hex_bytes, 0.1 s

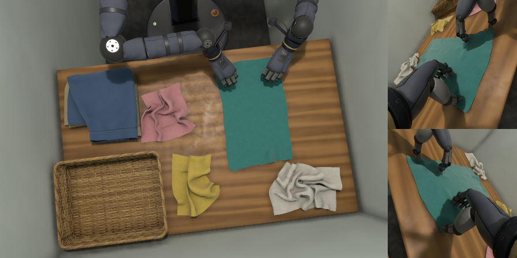R 132 1135 340, 3 100 -3, 72 -4 -69, 59, tips 15 9 124, 21 83 125, 4 83 125, -13 83 121, -28 85 109. L 312 1135 360, -2 100 -4, 50 4 86, 59, tips 15 -9 124, 21 -83 125, 4 -83 125, -13 -84 121, -27 -86 110. Base. Camera 1169, 0 100 10, 100 0 0

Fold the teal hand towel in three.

7E782679C7FC7F28585F78008008008008008008008138008008008008008008007E27DB7998077FA7AC5D4800800800800800800800800800800800800800800800800800800
